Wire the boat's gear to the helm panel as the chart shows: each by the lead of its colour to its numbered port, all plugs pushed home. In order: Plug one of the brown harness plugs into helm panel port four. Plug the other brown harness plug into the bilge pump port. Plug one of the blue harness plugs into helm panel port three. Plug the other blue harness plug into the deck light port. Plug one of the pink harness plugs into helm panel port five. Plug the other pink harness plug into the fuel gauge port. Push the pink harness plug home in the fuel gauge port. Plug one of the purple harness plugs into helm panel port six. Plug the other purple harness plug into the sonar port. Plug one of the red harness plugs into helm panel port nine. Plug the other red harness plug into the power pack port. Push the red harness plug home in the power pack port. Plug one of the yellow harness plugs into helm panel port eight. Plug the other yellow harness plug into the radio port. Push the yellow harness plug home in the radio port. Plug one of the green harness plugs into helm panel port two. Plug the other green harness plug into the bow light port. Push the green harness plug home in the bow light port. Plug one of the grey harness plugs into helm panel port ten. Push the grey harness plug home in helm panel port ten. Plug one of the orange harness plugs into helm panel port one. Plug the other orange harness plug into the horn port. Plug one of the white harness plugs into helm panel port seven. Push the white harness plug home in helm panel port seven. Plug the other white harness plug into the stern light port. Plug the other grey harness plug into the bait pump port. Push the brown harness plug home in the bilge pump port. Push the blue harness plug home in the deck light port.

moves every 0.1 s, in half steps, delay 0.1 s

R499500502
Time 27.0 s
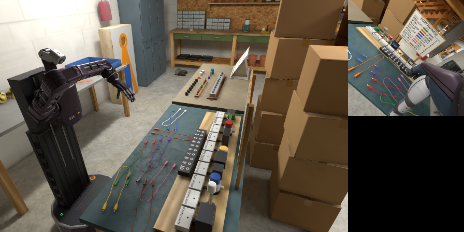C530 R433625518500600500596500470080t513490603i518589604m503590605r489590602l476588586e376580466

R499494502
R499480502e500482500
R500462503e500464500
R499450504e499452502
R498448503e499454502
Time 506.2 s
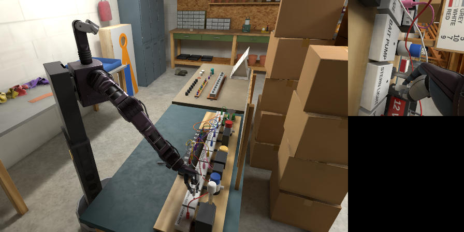C530 R521689412514561422598500517002t512529604i513550606m505538554r491536548l482535544e455604446

hold
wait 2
R499502504505500496500
R499506504510500493500
R499510504511500491500
R499508504511500491500
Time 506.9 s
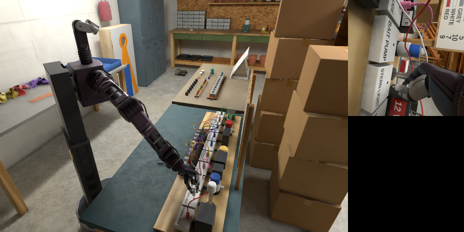C530 R521690412516564425598496517002t512529604i513550606m505538554r491536548l482535544e455604446

R499508504510500493500
R499510504507500493500
R500510503
R500510503
R499508502
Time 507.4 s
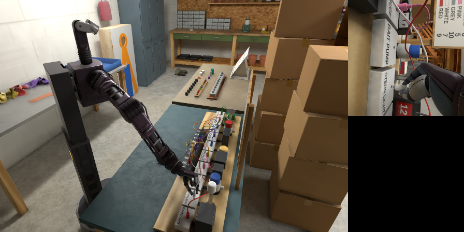C530 R521693413519568429598490517002t512529604i513550606m505538554r491536548l482535544e457606447

R499508502
hold
Rt502510498i502490497
Rt503512497i502488496
Rt503514496i502486495m500500499r500500499l500500499
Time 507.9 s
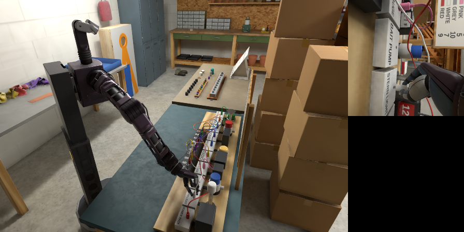C530 R521694413519568429598490517002t511529605i513551606m505538554r491536548l482535544e457607447

R499502502t504517494i503482493
R497508500t505525489i505475488
R497512500t506529486i506472485
R496516499i505471485
R496516499
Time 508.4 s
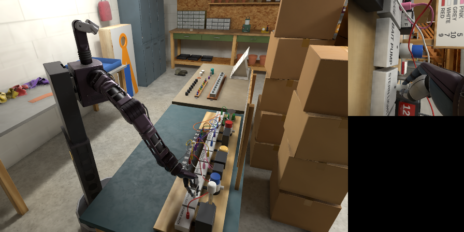C530 R521695413520568429598489517001t509531604i513550606m505538553r491536547l481535543e458608448

R494518501t507527487
R494520501
R496520499
R496516499
hold
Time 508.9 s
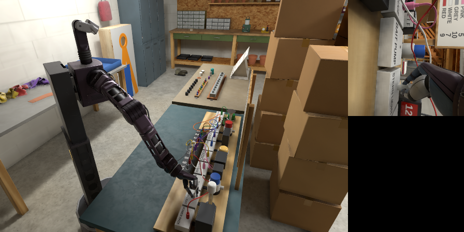C530 R521696413520567429598489517000t508532604i513551606m505538553r491536547l481535543e458610449

hold
hold
R500506500t505514495i503484494
R502498501t501500500i500499500
R502498501t500498500i500502500
Rt499496500i499504500
